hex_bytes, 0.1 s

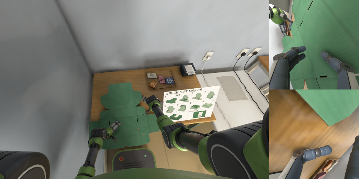R 124 1029 465, -24 83 51, -75 -49 45, 59, tips 0 27 115, 12 103 129, -12 104 128. L -132 984 249, 51 62 60, -39 79 -48, 40, tips 0 26 144, 12 -31 147, -12 -31 147. Base. Camera 1023, 0 86 51, 100 0 0

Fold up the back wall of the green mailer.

80080080080080080089080080080080080D7E9800800800800800800800800800A11800810807800800800800800800800800800
